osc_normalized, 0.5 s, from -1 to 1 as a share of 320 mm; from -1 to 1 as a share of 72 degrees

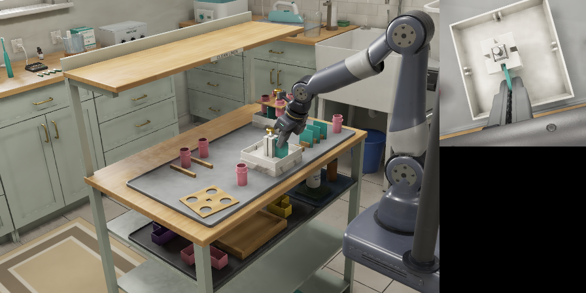R 472 29 94, 41 1 -91, 3 -100 0, 3. Base. Camera -414 1158 761, 65 -63 -42, -71 -70 -5

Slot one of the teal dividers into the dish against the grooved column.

[-0.001, 0.001, 0.007, -0.002, 0.005, 0.001, 0.71, 0.000, 0.000, 0.000]
